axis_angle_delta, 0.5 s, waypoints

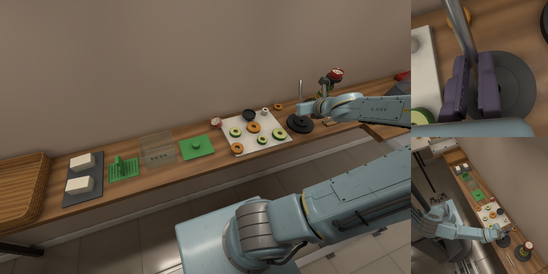R 413 -397 87, 78 -6 -62, -8 -100 0, 11. Base. Camera 12 160 574, 60 -20 -78, -32 -95 0

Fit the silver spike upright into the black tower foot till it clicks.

position: -1.0 -0.5 0.2; rotation: 0.03 -0.82 0.58 16.1; gripper: 0.0
base: 0.0 -0.1 0.0
